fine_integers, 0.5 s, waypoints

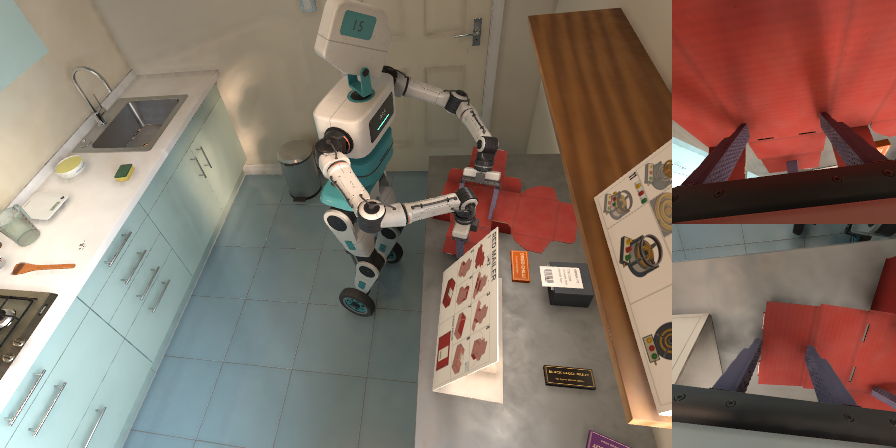R 529 -225 26, 0 6 -100, -6 100 6, 66. L 518 -47 19, 3 -56 -83, 100 6 0, 108. Base. Camera 765 -1187 1279, -43 53 -73, 87 47 -17
52935,-22537,2583,-1000,31376,894,6587,51780,-4700,1923,18201,19312,-5567,10802,0,0,0

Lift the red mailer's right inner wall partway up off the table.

52904,-18935,7200,-1058,31332,2570,4412,51725,-4665,236,18231,19478,-5447,10798,-2,2,-1
